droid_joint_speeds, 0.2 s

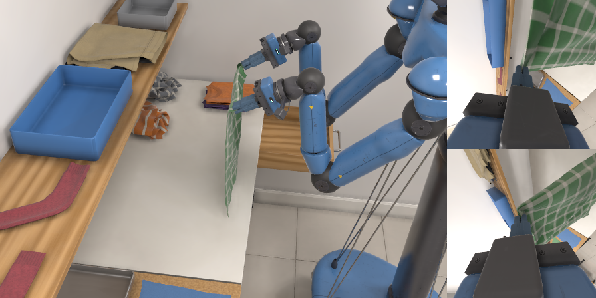R joints -4 30 141 10 -110 98, 568 -147 1220, 85 22 -47, -49 5 -87, 2. L joints -20 31 139 -18 -109 -87, 569 110 1221, 88 -1 -47, -47 0 -88, 2. Torso joints 646. Base. Camera 459 1408 2083, 9 -78 -62, -99 -13 2

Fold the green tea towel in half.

[0.01, -0.05, 0.00, 0.01, 0.05, -0.04, 1.00, 0.01, -0.03, -0.01, 0.02, 0.01, 0.02, 1.00, -0.001, 0.000, 0.000, 0.00]
